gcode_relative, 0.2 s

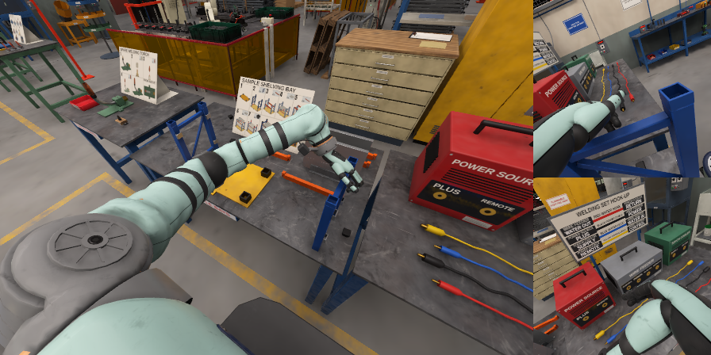R 381 -349 1264, 48 66 -57, 59 -73 -34, 81, tips 13 -10 103, 18 89 104, 3 90 105. L 486 69 970, -37 -13 -92, -21 98 -6, 0, tips 54 -80 67, 19 -68 88, 4 -71 93. Base. Head 32 43. Camera 109 42 1404, 55 38 -74, 52 -85 -5

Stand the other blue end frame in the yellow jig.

T2 G91 G1 X0.4 Y0.4 Z-15.6
